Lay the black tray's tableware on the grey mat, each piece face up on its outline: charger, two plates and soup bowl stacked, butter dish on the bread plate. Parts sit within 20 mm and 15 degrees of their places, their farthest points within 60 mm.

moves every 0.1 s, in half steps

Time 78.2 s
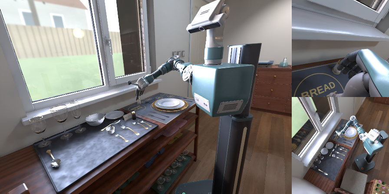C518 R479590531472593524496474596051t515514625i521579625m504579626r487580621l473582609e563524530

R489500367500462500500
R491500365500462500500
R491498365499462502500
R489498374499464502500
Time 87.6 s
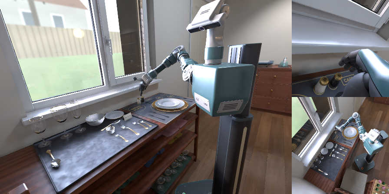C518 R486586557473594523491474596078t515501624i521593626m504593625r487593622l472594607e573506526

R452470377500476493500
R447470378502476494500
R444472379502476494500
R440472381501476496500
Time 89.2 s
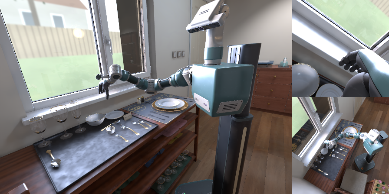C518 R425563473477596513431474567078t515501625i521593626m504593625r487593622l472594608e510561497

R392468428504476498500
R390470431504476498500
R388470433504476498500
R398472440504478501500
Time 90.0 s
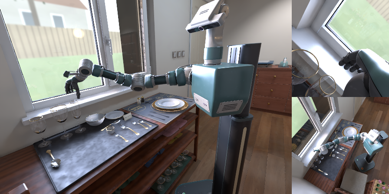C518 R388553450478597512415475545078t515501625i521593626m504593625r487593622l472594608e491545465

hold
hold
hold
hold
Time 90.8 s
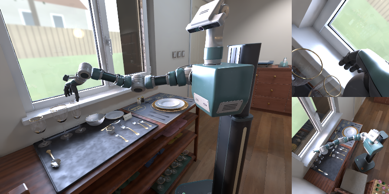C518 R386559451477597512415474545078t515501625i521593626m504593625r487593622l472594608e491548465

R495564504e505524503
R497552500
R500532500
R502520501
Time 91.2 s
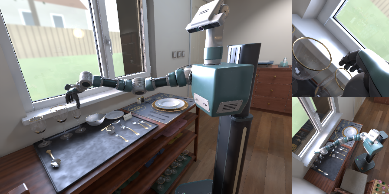C518 R385570451477597512415474545078t515501625i521593626m504593625r487593622l472594608e492552466

R503508500
R503502500
hold
hold
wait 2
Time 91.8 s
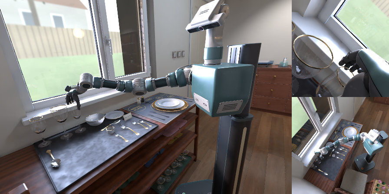C518 R385571452477597512415474545078t515501625i521593626m504593625r487593622l472594608e492553466

R504496498
hold
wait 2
Rt500502500i500499500m500497500r500498500l500497501
Rt500508500i500493500m500492500r500492500l500491502
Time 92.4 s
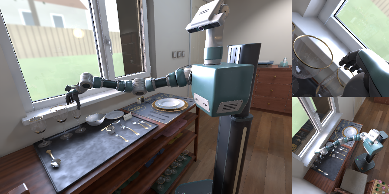C518 R385571451477597512415474545076t515501625i521593626m504591625r487592622l473591609e492553466

Rt500511500i500490500m500488500r500489500l500488501
Rt500511500i500490500m500488500r500488500l500490500
Rt500510500i500490500m500488500r500488500
Rt500510500i500489500m500495500r500495500l500500499
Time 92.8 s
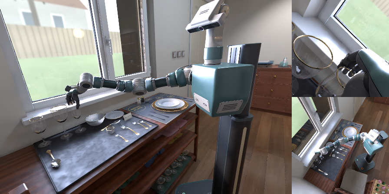C518 R385571452477596512415474545052t515512625i521580626m504579626r487578622l473579609e492553466

Rt500501500i500501500m500500499r500497500l500500499
Rt500506499i499501499m501498498
Rt500511498i499499499m501496498l500499500
Rt500512498i500496499
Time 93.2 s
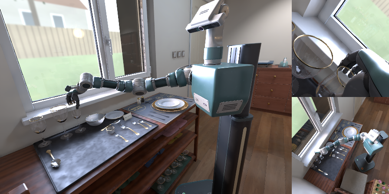C518 R385571452477597512415474545050t516515624i521579625m504581625r487577622l473579609e492553466

Rt500514498i500493499m500491499r500498500l500498500
R504492498m500490499r500496500l500496500
R504486498
R504472498
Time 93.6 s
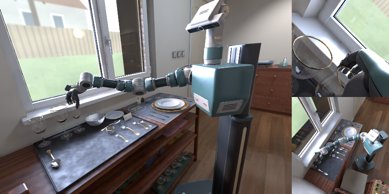C518 R385570452477597512415474545049t516515624i521578625m504579625r487574622l473575609e492552466

R504458498r500498499
R502442497
R502438497
R504446498
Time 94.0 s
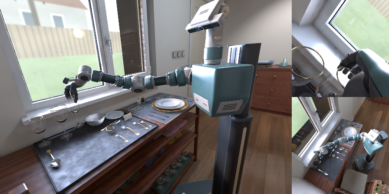C518 R385559451477597512415474545049t516514624i521577625m504579625r487573621l473575609e491547465

R504462498
R503480500
Rt498514498
hold
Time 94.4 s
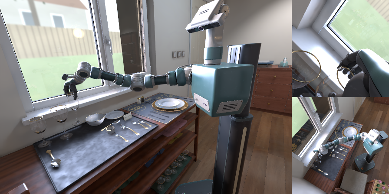C518 R385556451477597512415474545049t516514624i521577625m504579625r487573621l473575609e491545464

hold
R515490506
R530484514500502500500
R554480531500508500500
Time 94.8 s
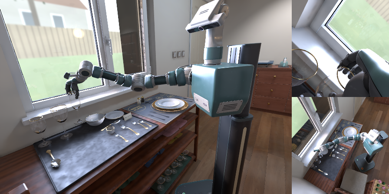C518 R388554453477597512415474546049t515514624i521577625m504579625r487573621l473575609e491546467

R576482545500512500500e526522570
R599486561500514500500e538526591
R614490571500516500500
R620496576501516498500
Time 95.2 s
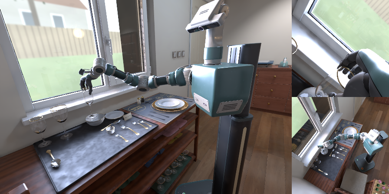C518 R408552466477596515421473554049t515514624i521577625m504579625r487573621l473575609e499551484

R623500576500516497500
R620500576500518497500
R621500579500518497500
R617500581501518498500e582500585
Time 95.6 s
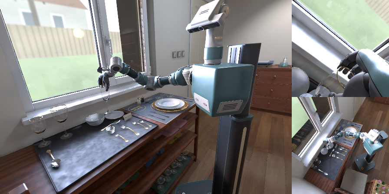C518 R431553482480596517427473563049t515514624i521577625m504579625r487573621l473575609e512556501

R617502584501518498500e594488589
R616502585498518499500
R615502587498518499500
R611500589500518497500
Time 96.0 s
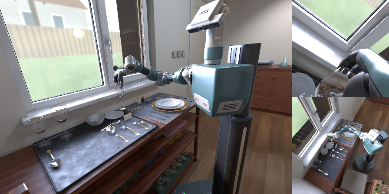C518 R454554499481596519435473572049t515514624i521577625m504579625r487573621l473575609e532552519

R606500588501518498500
R598498583501516498500
R592498578501516498500e654334532
R589496581500516500500e648344503
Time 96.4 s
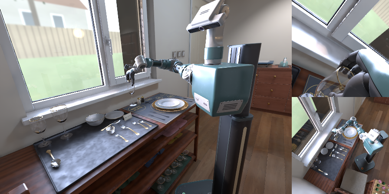C518 R473554516484596522443473578049t515514624i521577625m504579625r487573621l473575609e561528530

R594498592498518499500e645374483
R597500601498518499500e634404471
R596500606500518500500
R595500607502518501500
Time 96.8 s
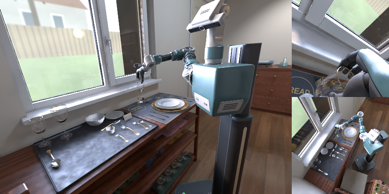C518 R492555537487596523453474584049t515514624i521577625m504579625r487573621l473575609e588507525

R593500608501518498500
R589500610501518498500
R585500612500518500500
R582500613500518500500
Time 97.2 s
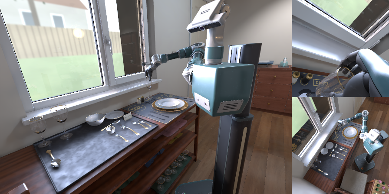C518 R509555559490597524464474590049t515514624i521577625m504579625r487573621l473575609e605502518

R581500614501518498500
R577500616503518500500
R574500617503518500500
R574500617502518501500
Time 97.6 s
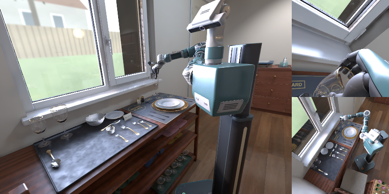C518 R523556580492597525474474593049t515514624i521577625m504579625r487573621l473575609e611502515

R571500617500518500500
R570500619501518498500
R567500619501518498500
R564504617503518500500
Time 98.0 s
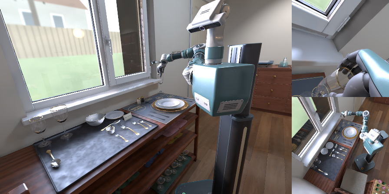C518 R540556608496597525487475596048t515515624i521577625m504579625r487573621l473575609e609504517

R560508609502516501500
R548520591503512500500
R534534566501510498500
R518546537
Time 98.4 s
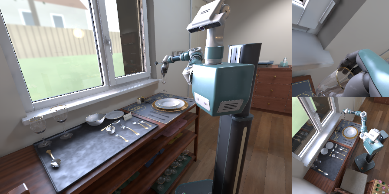C518 R549562625498597525495474597048t515515624i521577625m504579625r487573621l473575609e603510522

R505552513
R500546500
R498534496502502501500
R498520496
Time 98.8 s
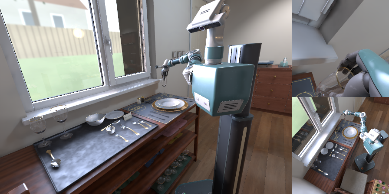C518 R550571626498597526496474596048t515515624i521577625m504579625r487573621l473575609e601514523

R498512496
hold
R498502496
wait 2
R498504496t500507499i500498500m500496499r501500500
Rt500499500i500499500m500499500r500499500
Ri500501500m500501500r500501500l500501500
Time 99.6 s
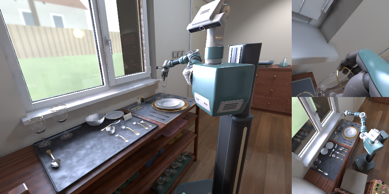C518 R550571626498596526496474596049t515514624i521577625m504580625r487573621l473575609e601514524

Rt500498500i500502500m500501500r500502500l500502500
Rt500498500i500503500m500502500r500503500l500503500
Rt500497500i500503500m500503500r500503500l500504500
R500498497t500492500i500508500m500509500r500513500l500512500
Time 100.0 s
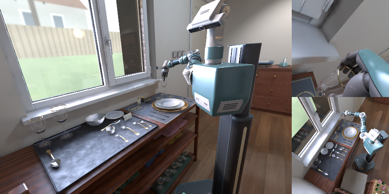C518 R550572626498597526496474596055t515512624i521580625m504582625r487576621l473578609e601515524

Rt500491500i500510500m500510500r500515500l500515499
Rl500511499
Rm500502500
Rl500501500
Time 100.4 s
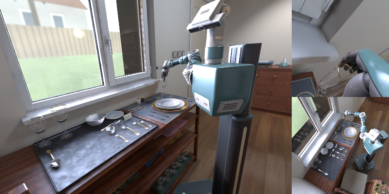C518 R550572626498597526496474596073t515503624i521590625m503591626r487591621l472592608e601515524

hold
R499490494
R499474494
R500452490
R499430487
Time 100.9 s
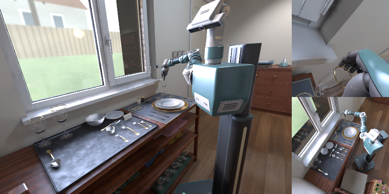C518 R550568626498597526496474596073t515503624i521590625m503591626r487591621l472592608e602513523

R500422486
R499428487
R499452492
R499476494
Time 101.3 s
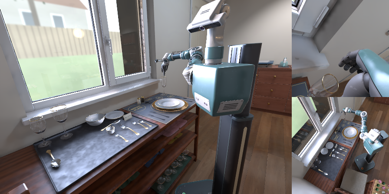C518 R550554624498596526496474596073t515503624i521590625m504591626r487591621l472592608e603509521

hold
hold
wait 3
R495500497
hold
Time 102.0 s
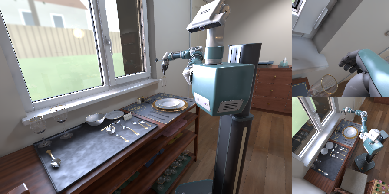C518 R550553624498597526496474596073t515503624i521590625m504591626r487591621l472592608e603508521

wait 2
Ri500501500
Rt500499501i499503501m500495499r500499500
Rt500494501i497508501m501477491r500484497l501494502
Rt500489500i495512500m502458469r501458479l504468499
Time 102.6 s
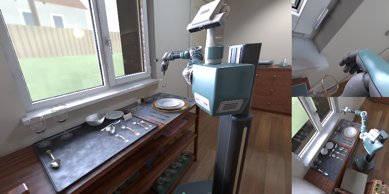C518 R549553624498597526496474596072t515499625i519596626m504576621r487581620l473588610e603508521

Rt500488498i495511498m502460455r502454459l507448478
Rt501491498i497507498r503468450l505456456
Rt500495499l502481454
Rm500498493l500498473
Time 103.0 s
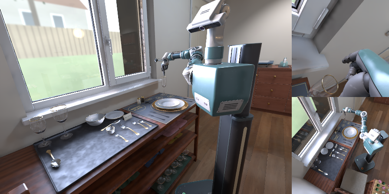C518 R549553624498597526496474596072t515488623i516605624m506543579r490540568l478538566e603508521

Rm500500495r500500496l500501493
Rl501500498
R498500496500498500500t500505502i499492502l501501497
R489504485500494500500t500510502i499487502
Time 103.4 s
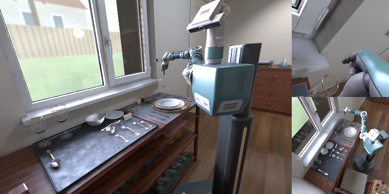C518 R549554624498597526495474596067t515490624i515601625m506543575r490540566l479539560e603508521

R477510471498486499500t500513501i500484498
R454520447498474499500t500511500i500488495
R436528427497462500500t500509496i500490488
R423536408496452499500t500509490i501489484
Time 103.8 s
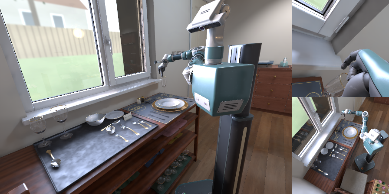C518 R539558613493597524476475594043t515505623i515583617m506543575r490540566l479539559e607509519

R418540397496448499500t500512483i501490488
R416542393495446497500t501509486i502490494
R417542392495446497500t501511491i501491499
R421542390495446497500t501511497i501495500
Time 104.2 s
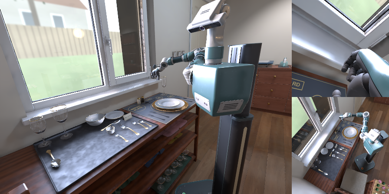C518 R523567592488598518443478579024t516518607i517570608m506543575r490540566l479539559e611511518

R424540387496446499500t501510499i501495500
R429540383496446499500t500502499i500498499
R433540381497446498500i501496498m500500498r500500498l500500499
R438540377498446496500t500498500i500498500m501500500r500500499l500499500e488528513
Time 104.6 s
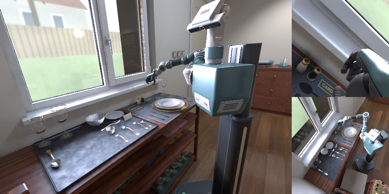C518 R509575568484598511417481553017t517523606i518566607m506543574r490540565l479539559e611514519

R442540375496448495500t500503500
R447540374496448495500m500500501r500500501l500500501
R451540372498450496500t501505500
R457540368498450496500t500502499i500497499m500500499r500501500l500501500
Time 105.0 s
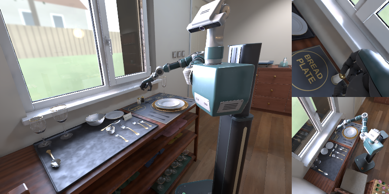C518 R499583543485599504404484521013t517527607i518566608m506543574r490540566l478539560e608518522

R462538367498452496500t501501500i500499500m500501500
R466536365498452496500t500501499i500498499e462526519
R469536365500452497500t500501500i500501500m500500501e456526520
R473536363500452497500e450524521
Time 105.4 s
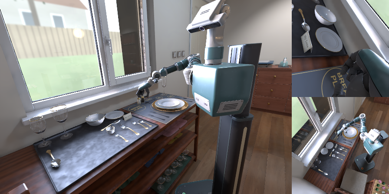C518 R492590516487599499402487488011t517528606i518565607m506544574r490541566l478539559e601521525

R477536363500454497500e443520521
R480536363501454496500e432522520
R480534363501456496500e424524520
R483534362501456496500
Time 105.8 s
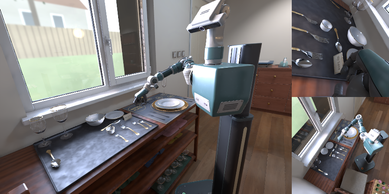C518 R488597493490599497408490461011t517529606i518565607m506543575r490541566l478539559e588526529

R486534362500456497500
R488532369501458498500
R491528383501464498500
R494520412501474498500
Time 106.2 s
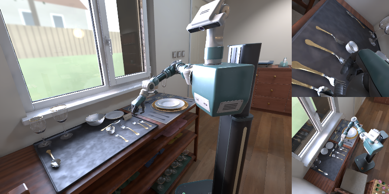C518 R485604465494600495424492435011t517529606i518565607m506543575r490541566l478539559e569532531

R497512442501482498500
R498504472
hold
hold
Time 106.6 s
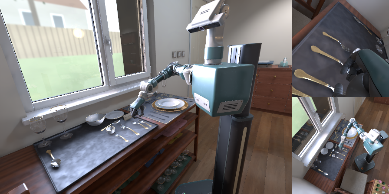C518 R484605460494600496428493431011t517529606i518565607m506543575r490541566l478539559e562534530

hold
R504500498
R504502498
R504512498
R501526498
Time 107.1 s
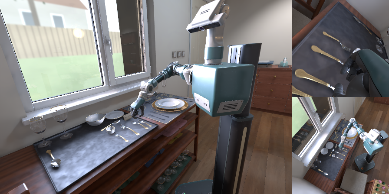C518 R485606460494600496428493431011t517529606i518565607m506543575r490541566l478539559e563534530

R502542497
R502550497
R504546498
R503534500
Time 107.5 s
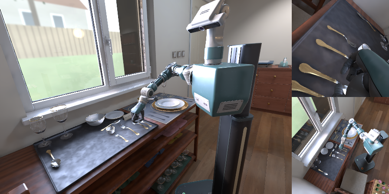C518 R485615460494600495428493431011t517529606i518565607m506543575r490541566l478539559e559536530

R503522500
R501512498
hold
R502502497
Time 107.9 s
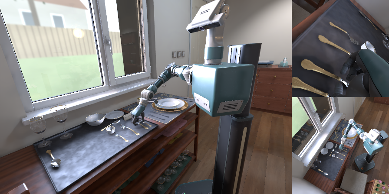C518 R485618460494600495428493431011t517529606i518565607m506543575r490541566l478539559e558537530

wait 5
R504498498
hold
hold
hold
R503500500t500505500i500495500
R503502500
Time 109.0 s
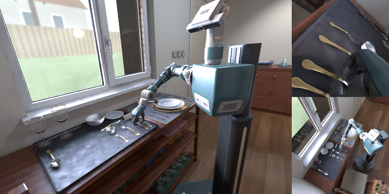C518 R485618460494600496428493431010t517529606i518564607m506543575r490541566l478539559e558537530

hold
R502502497i500495500
hold
Rt500502500i500495500
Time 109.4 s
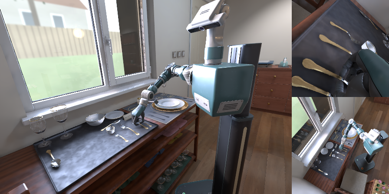C518 R485619460494600496428493431002t517533606i518558608m506543575r490541566l478539559e558537530

Rt500503500i500495500
Ri500495500
Rt501503500i501495500
Rt500499499i500499499
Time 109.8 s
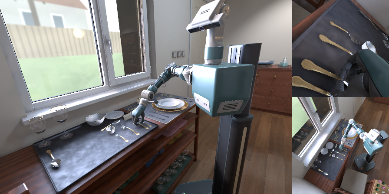C518 R485619460494600496428493431000t517536607i519554609m506543575r490541566l478539559e558537530

Rt501502499i501498498m500500498r500500499l501500499
R502498497t501504497i501496496m500500497r500500497l501500497
R502492497m500500497
R502482497t500505498i500495498m500500497r500500497
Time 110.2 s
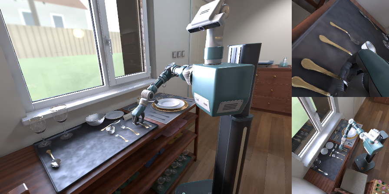C518 R485618460494600496428493431000t518536605i519553607m507543572r490541563l479540557e558537530

R501468498m500500497r500500497l501500498
R501454498m500500497l501500498
R501440498t501505498i501495498m500500497r500500497l500500498
R502432497m500500497l500500498
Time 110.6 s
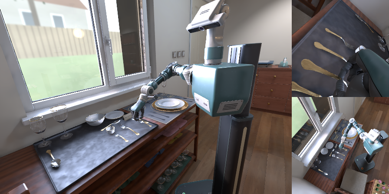C518 R485609460494600496428493431000t517536606i519553608m507544568r490540560l479540554e561535530

R502442497m500500497r500501497l500500498
R502460497
R503480500m500500497r500501498l500501498
hold
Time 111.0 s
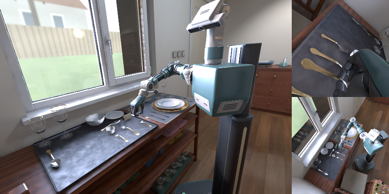C518 R485601460494600496428493431000t518536606i519553608m507544565r490541557l479540552e564533530

hold
Rm500501499r500501499l500501499
hold
R506498502
